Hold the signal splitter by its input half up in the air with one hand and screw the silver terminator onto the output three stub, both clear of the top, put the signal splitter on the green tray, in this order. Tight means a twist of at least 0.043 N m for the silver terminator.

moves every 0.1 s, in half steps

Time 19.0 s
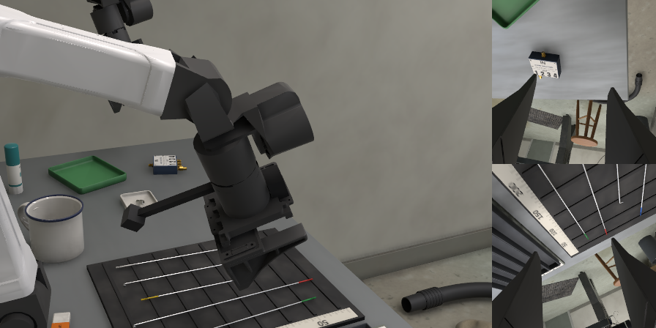C524 R504613422535587535478472593075 L440614570535593490504509600075

hold
L504502485501502498500
L510508460502508494460
L518516428502514491460
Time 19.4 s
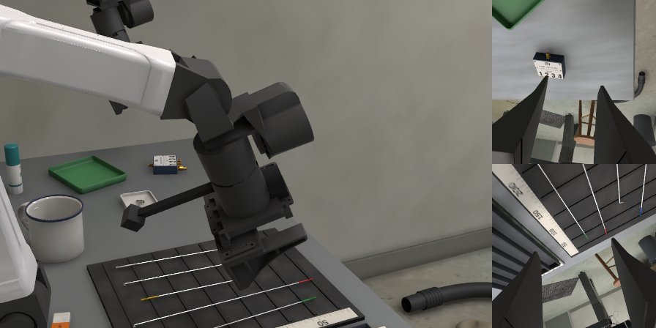C524 R504613422535587535478472593075 L441615566537592489507509599042

L522522399503520490467
L526528381504522488500
L526530374505524486500
L525530375505524486500
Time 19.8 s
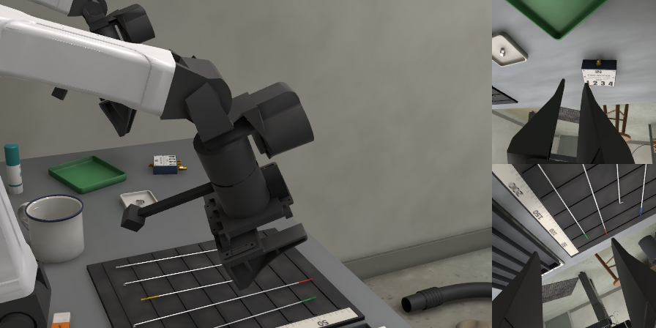C524 R504613422535587535478472593075 L447621544542590485523506597020

L526532374504524488500
L521534380504522491500
L518536395505520494500
L513534417504516495500
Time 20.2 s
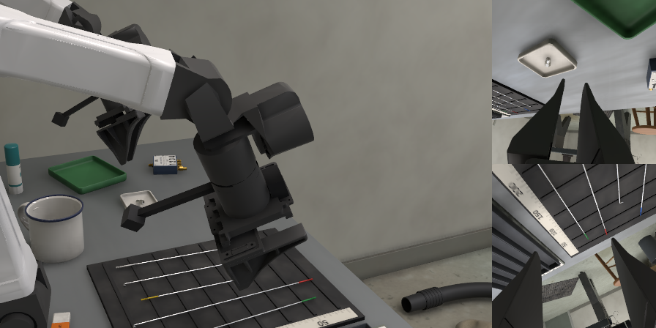C524 R504613422535587535478472593075 L451626523545587481537501593020

L511530436501512498500
L504522458502506501500
hold
hold
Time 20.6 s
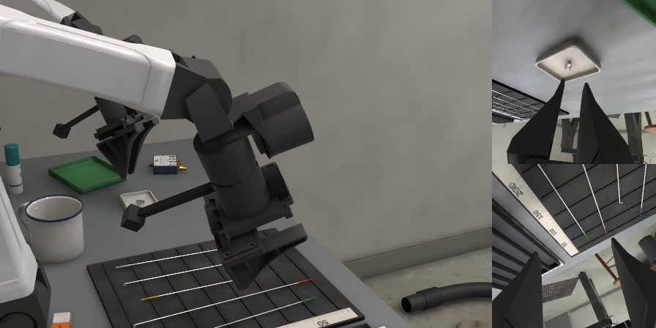C524 R504613422535587535478472593075 L453628516545587479541501591020

L497510498502500501500
hold
hold
L506508495
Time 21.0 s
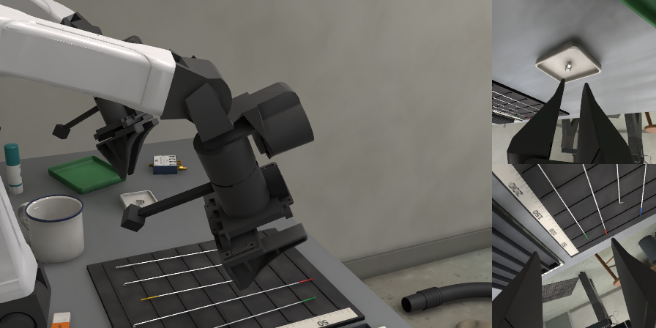C524 R504613422535587535478472593075 L453628516545587479541500591020

L520508487501500498500
L534512478502500497500
L546514472504502495500
L546516472
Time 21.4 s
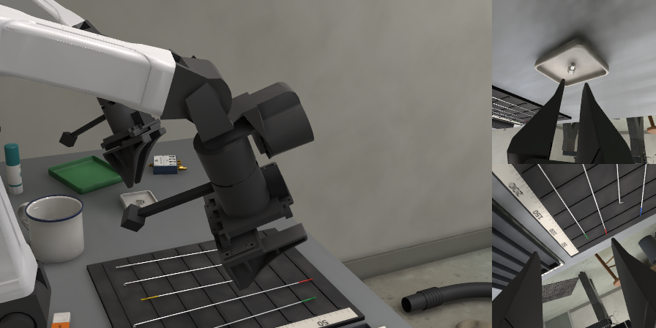C524 R504613422535587535478472593075 L457632513545587480543499591020

L537518478
L523522487
L509526492502500501500
L501524496
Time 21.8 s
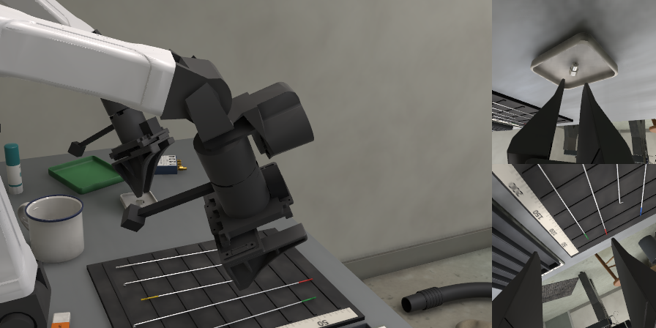C524 R504613422535587535478472593075 L461635511545587480543498590020

hold
hold
hold
L495520496499498502500
L494526495498498503500
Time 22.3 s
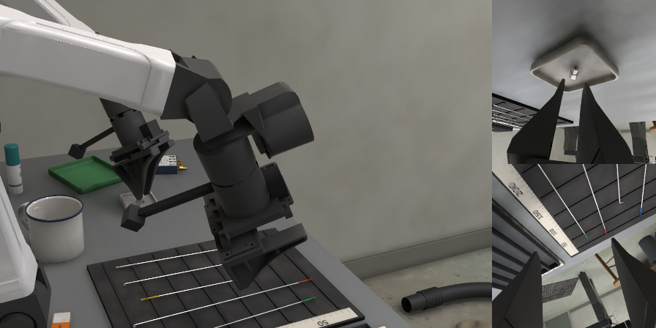C524 R504613422535587535478472593075 L461636510545587480543498590020

L494528495498498503500
L494522495
hold
L495512496
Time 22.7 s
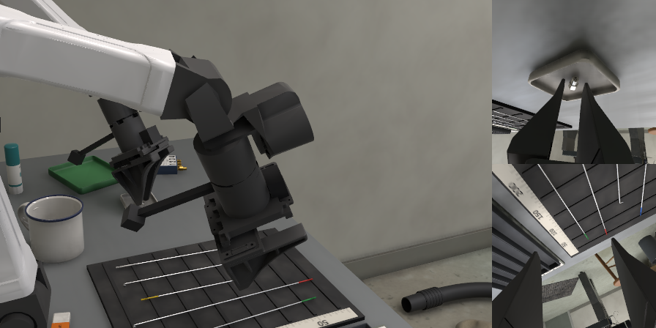C524 R504613422535587535478472593075 L461639510546587480542499591020

hold
hold
L492512497498500503496
hold
L492512494498500503496
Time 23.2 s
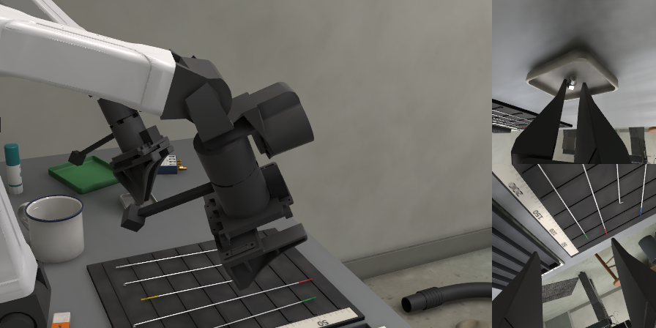C524 R504613422535587535478472593075 L461639510546586480542499591014

L491512496499500504496
L491512498499500504496
L491512498499500504497
L491512496499500504497
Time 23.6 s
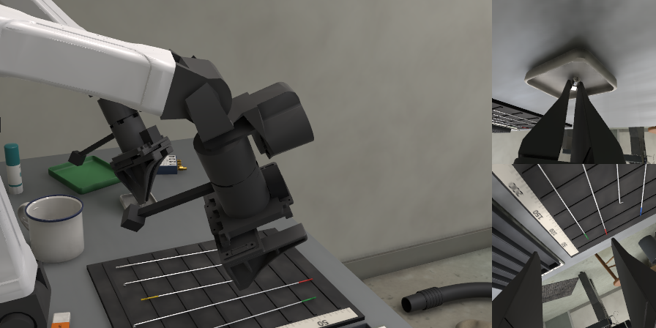C524 R504613422535587535478472593075 L461639510546586480542499591009

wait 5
L492502497498500503500
L497484498497500500500
L498472496498494499500
L502468497500484497500
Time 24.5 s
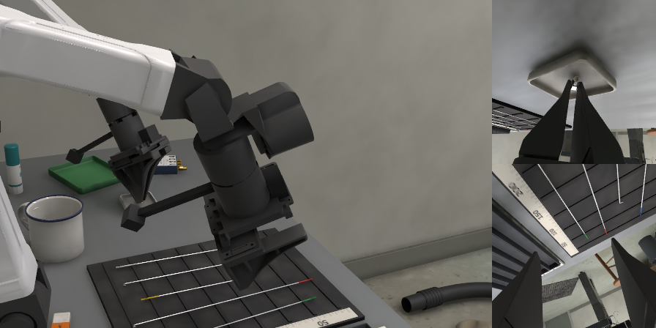C524 R504613422535587535478472593075 L460638510545587481540500592009

L510470500499472494500
L511476499499460494500
L508486496500450497500
L505496496501446498500
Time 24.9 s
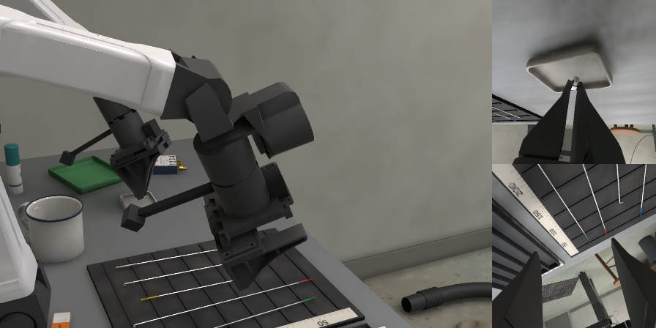C524 R504613422535587535478472593075 L460636511549587494514499599009

L504502498500446500500
L503504500502446501500
L501502498502446501500
L501502498503446500500
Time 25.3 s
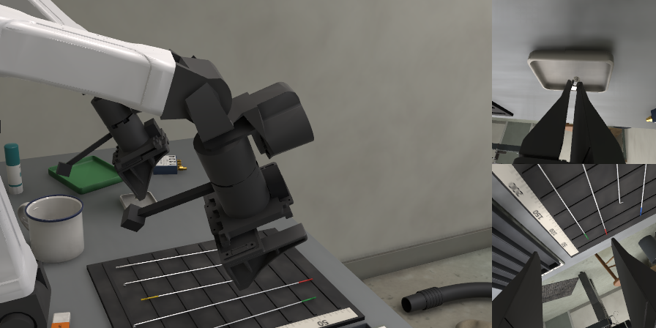C524 R504613422535587535478472593075 L460636511548587511480499598009

L501500498501452498500
L501500498501460498500
R493502510 L501504498500474500500
R481504528496498499500 L500516500
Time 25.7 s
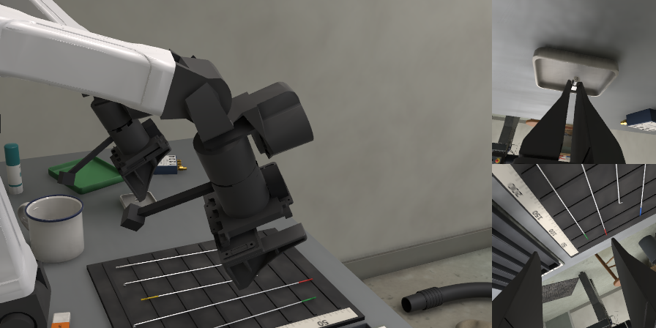C524 R503613423535587535478472593075 L460637511545587521458499591009

R466514554490498503500 L500522500
R448524581485496506500 L500520500503498500500
R439526597484494505500 L497518500502498501512
R437520603483494502500
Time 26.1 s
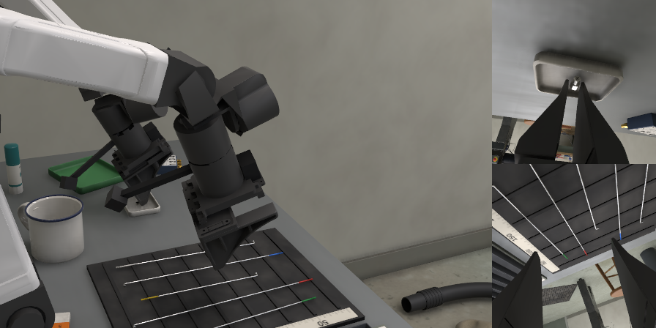C524 R494616439531591529475479594075 L461638511546586521458500591020

R438518604486496499500
R438518607485496496500
R437516608486494492500 L493496502502498501500
R434514606486494492500 L497462500501498498500
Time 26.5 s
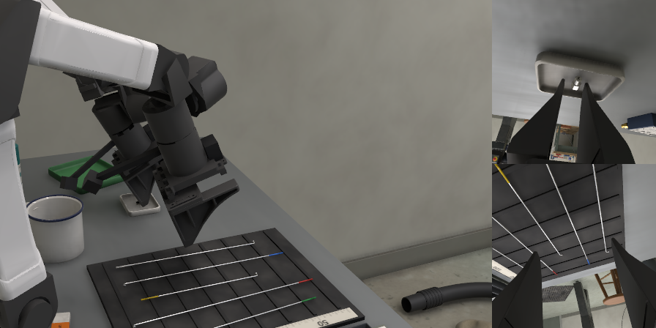C524 R481620458532592521471489595075 L461638511545586522457500590021

R432516604487492490460 L495438519500502497500
R434516603488492486460 L495430552500510493500
R434518606491492483460 L491442587499518489500
R437518605493492482474 L484466613500522490500
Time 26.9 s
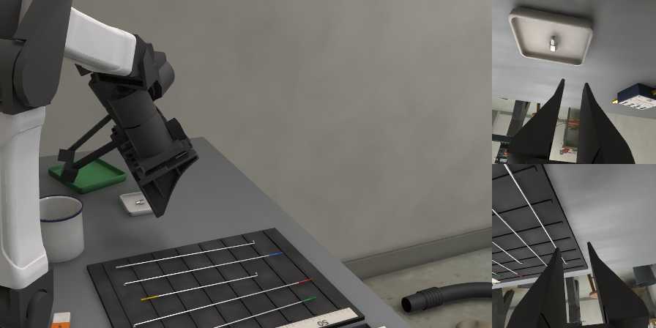C524 R469623477539590517466497594021 L459628522550585519464501593021

R436518607496492482500 L474486626502524491500
R436518607500490480500 L469496625503526492500
R437518603505490481500 L470496618503526492500
R444518596506492482500 L474494603500522493500
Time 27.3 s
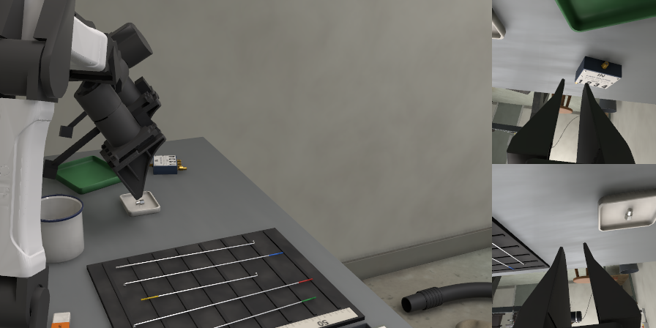C524 R457626496548585521460500592021 L454627545556582512479500598021

R455514582508494486500 L482494582500518493540
R467510566507494488500 L490498565499514494540
R477508543504496491500 L496498545500510497540
L500500523501506498522
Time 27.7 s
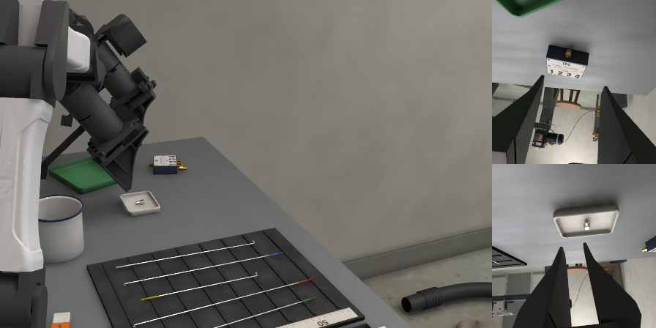C524 R452627506553581526457499590021 L452626556559581508486500599061

L503500510500502500500
hold
hold
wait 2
L515514497500498497500
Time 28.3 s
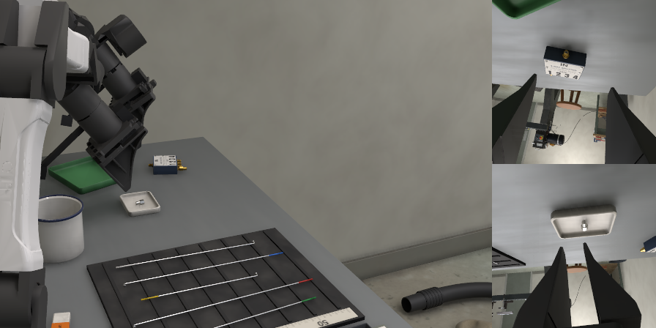C524 R451627506553581526457499590021 L452627556558581508487500599075

L527534491
L539550489502496494500
L544560486503496492500
L534556488503496492500
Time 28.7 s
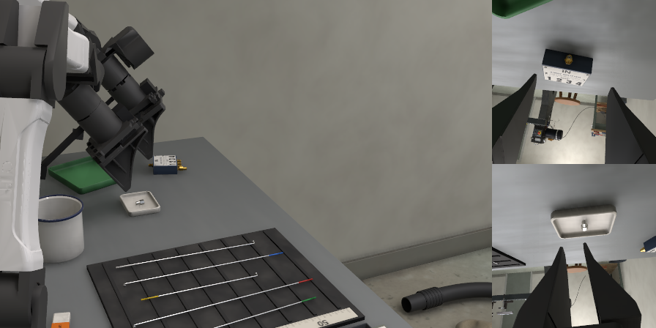C524 R451627506553581526457499590021 L459633555562578510485499599075

L523550493502498494500
L511538496
L504530498
L500522497500498500500
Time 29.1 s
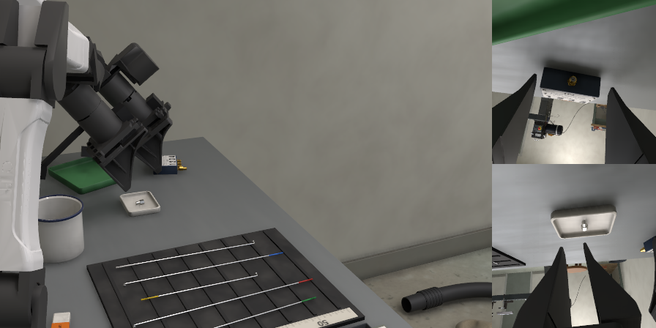C524 R451627506553581526457499590021 L463639555565575512484499599075

hold
hold
hold
L497510498499500502460
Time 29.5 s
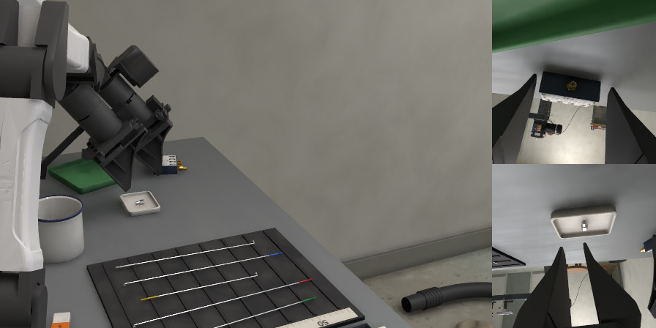C524 R451627506553581526457499590021 L463640554565575512483499599075

L497510498499500502460
L497510498499500502460
L498510496499500502490
L498510496499500502490
L497510498499500502490
L500492497500500500500
L503458500501500498500
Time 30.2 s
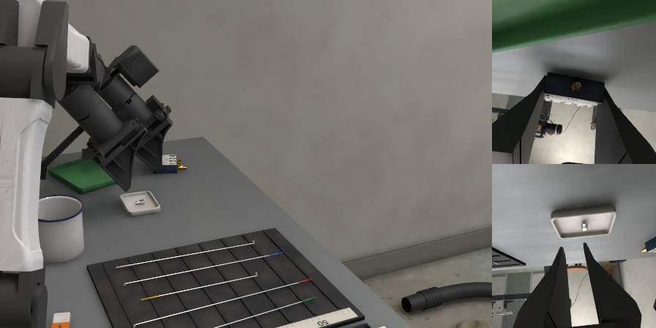C524 R451627507553581526457499590021 L463640554565575512484499599055

L506426499502512497500
L515400497506532492500
L524392491510552487500
L526402489513564483500
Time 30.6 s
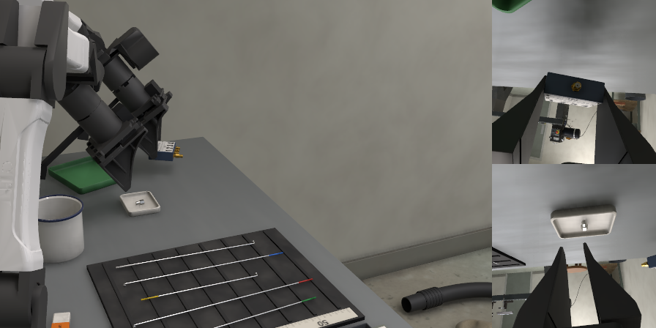C524 R451627507553581526457499590021 L462629553564576502501497600055

L521416489513568480500
L518426486514568478500
L517426485513566473500
L518424483514566468500
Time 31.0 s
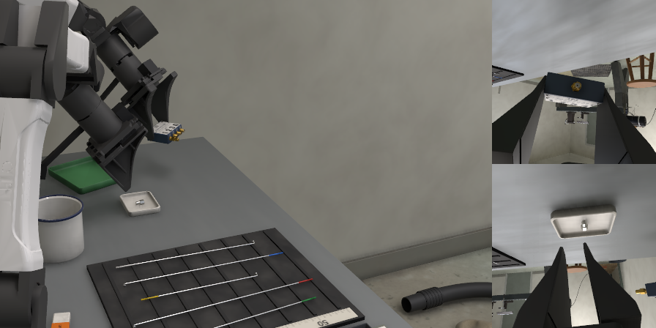C524 R451627507553581526457499590021 L464619550567571479542487590055

R504506505 L518422483515566461500
R508512499497500498500 L519420485514564458500
R509516494 L517420485514560453500
L515418484515558448500
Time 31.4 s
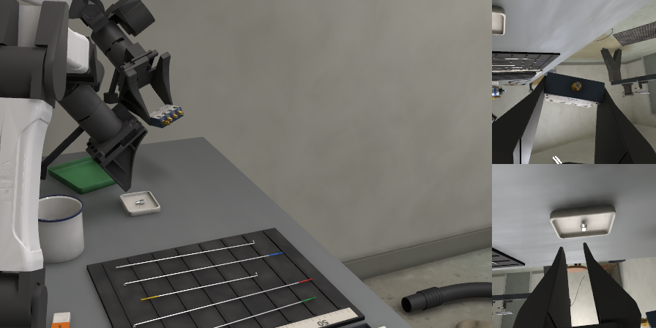C524 R452628507553581526457499590021 L465609546567560456569469565055

L514430485512550451500
L514446488508540460500
L510460493502526471500
L510474497501514483500
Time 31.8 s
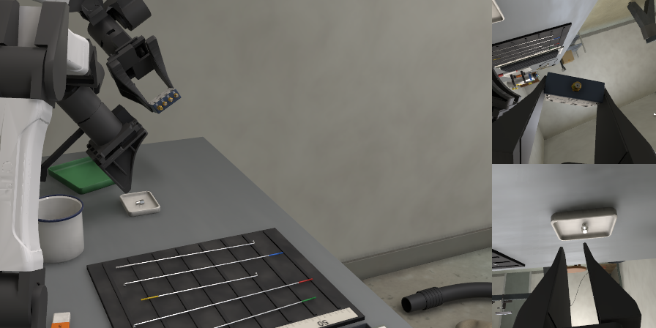C524 R452628506553581526457500590021 L466601544566547442574450544055

hold
hold
hold
R514508505502510494500
R522508517506520492500
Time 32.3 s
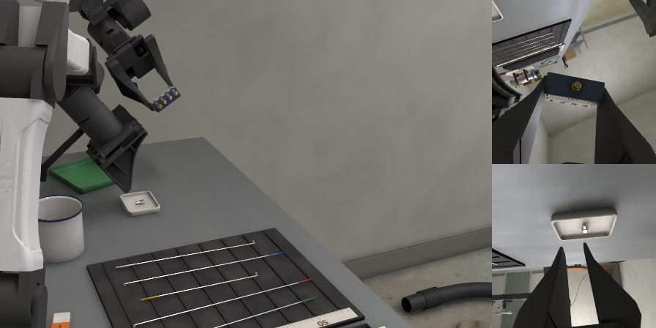C524 R452628506554580526458499591021 L467601544566547441574449543055

R531512529511530489500
R535514537514532485500
R532518534513528487500
R525522527510520490500
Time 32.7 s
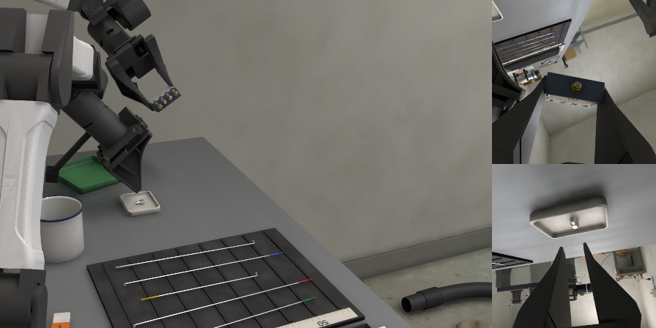C524 R457631512564574521474494596021 L467601544566547441574449543055

R519528512504510495500
R514530501498504496500
R511524496
hold
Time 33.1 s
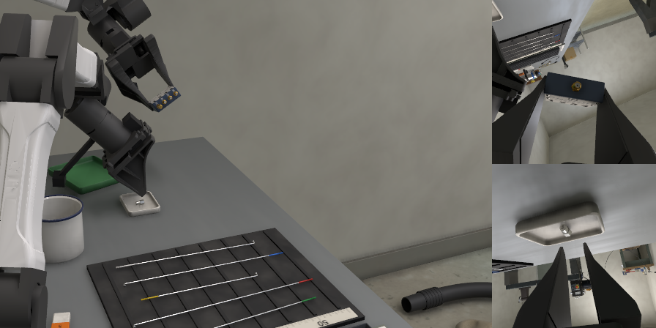C524 R459633514566573521478492597021 L467601544566547441574449543055

hold
hold
R505512496498498499500
R505510496502494501500
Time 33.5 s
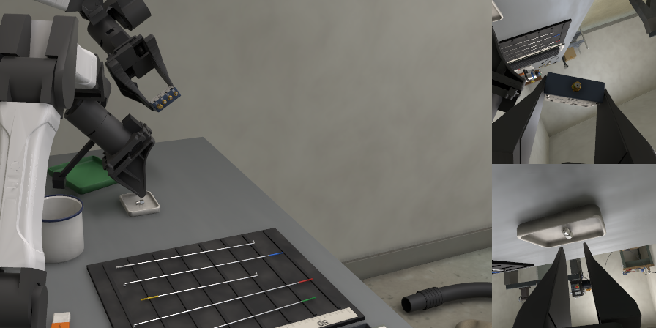C524 R459634514566573521477493597021 L467601544566547441574449543055

R504512495502492501500
R504508495
R503498500504494501500
R504496501
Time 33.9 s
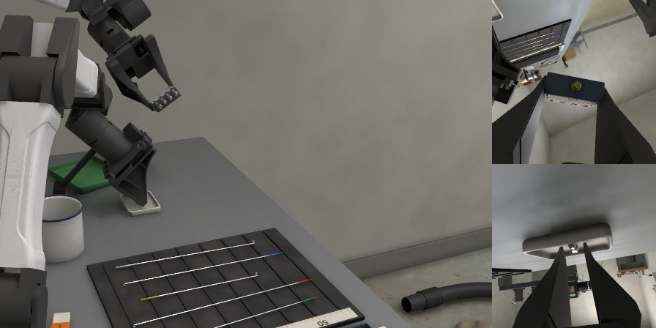C524 R459637513565573523473493596021 L467601544566547441574449543055

R503498500
hold
hold
R501498496502500501496
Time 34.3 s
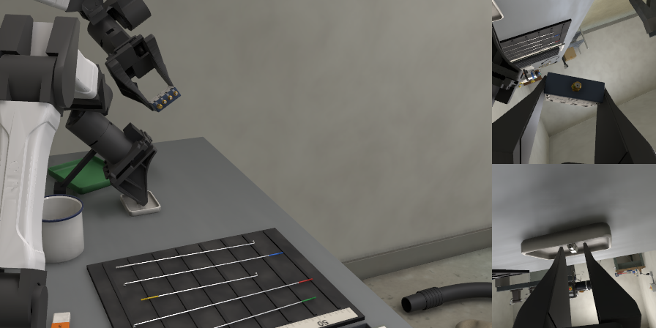C524 R459637513565572525473492596021 L467601544566547441574449543055

hold
R502498497502500501496
hold
R501498496500498503497
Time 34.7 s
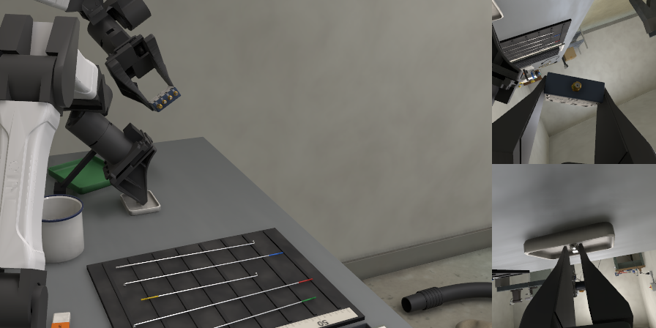C524 R459637513565572525473492596009 L467601544566547441574449543055

hold
R501498496500500503497
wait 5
R501494498
R501474498
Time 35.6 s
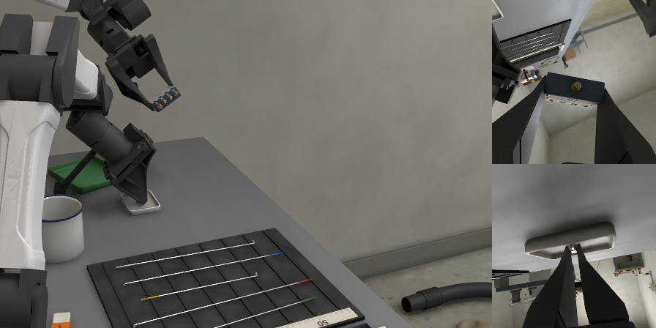C524 R459637513564572525472492596008 L467601544566547441574449543055

R503448500499498502500
R508424496493486502500
R512408494488472503500
R517406485482454504500
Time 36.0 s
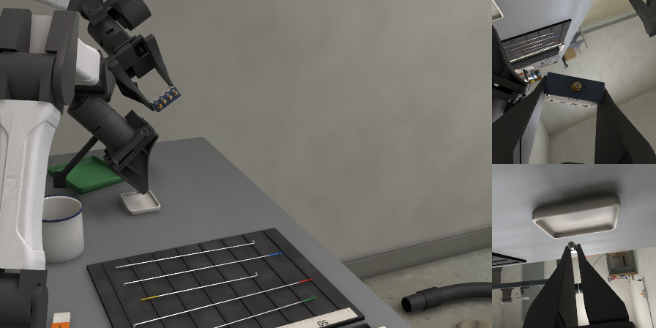C524 R460629511562575525464499593008 L467601544566547441574449543055

R519412482479444501500 L507486498
R521420476476436499500 L504488488
R521426476477434497500 L503490477500502493500
R522432471478432496500 L500488460
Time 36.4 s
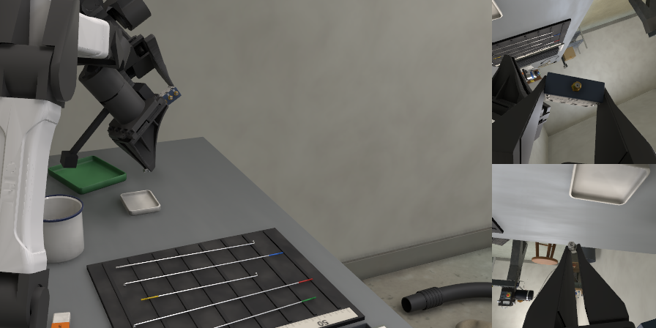C524 R464617507551579534432513572008 L467601543566546441574448543055

R522436469480430493500 L499488446
R522434469483430489500 L501484443500502493500
R522434469485430486500 L501484446
R521434473491430483500 L501484446
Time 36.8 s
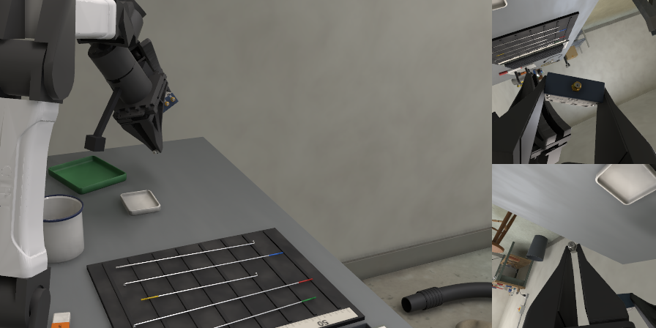C524 R468606503538581544409525533008 L466600533566546441574448543055

R521436476495432481500 L501484446500502493500
R521440476497432478500 L503484450500502490500
R521440476499432474500 L503484457
R519440475502434471500 L504484465
